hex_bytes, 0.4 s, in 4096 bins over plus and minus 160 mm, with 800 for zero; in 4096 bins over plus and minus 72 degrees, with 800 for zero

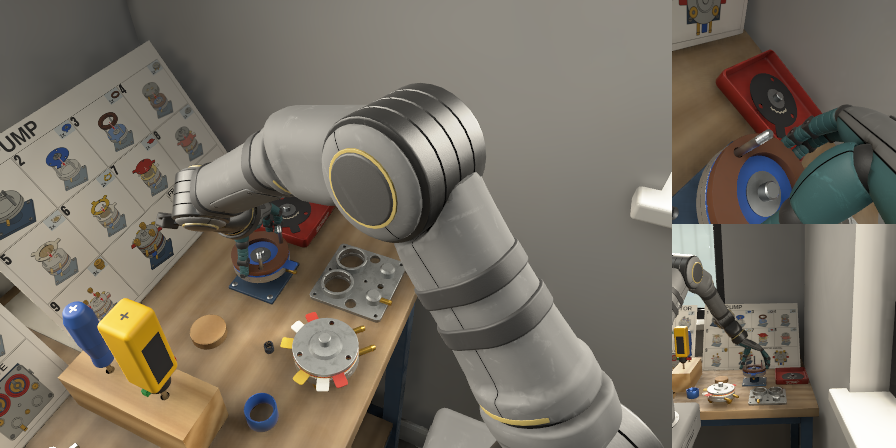R -135 574 551, 2 100 -1, 35 0 94, 81, tips 12 -13 102, 18 83 105, 3 83 106. Base. Camera 638, -2 69 72, 100 3 0

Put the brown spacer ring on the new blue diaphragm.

7FD8008048008008000007FE7677E07FD8717E97FF8297FF800800800
